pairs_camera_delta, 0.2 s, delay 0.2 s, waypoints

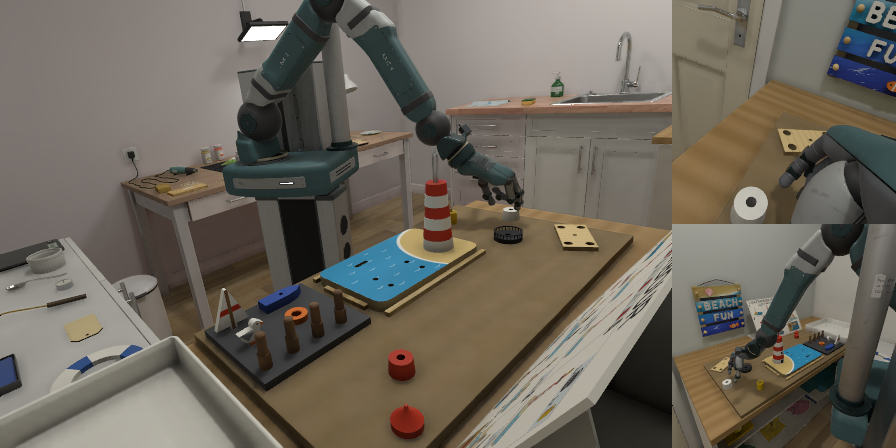R 382 -48 936, 44 72 54, 60 21 -77, 30, tips 15 15 124, 15 77 125, 7 43 74. Base. Camera 1239, -12 -93 -34

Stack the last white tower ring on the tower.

position x=+20 y=+13 z=+15 rotation rx=+0.1 ry=+0.1 rz=-0.2 grip=+1 thumb thumb_x=+0 thumb_y=-1 thumb_z=+0 index index_x=+0 index_y=+1 index_z=+0 middle middle_x=+0 middle_y=+0 middle_z=+0 | base forward=+0 left=+0 turn_left=+0.0
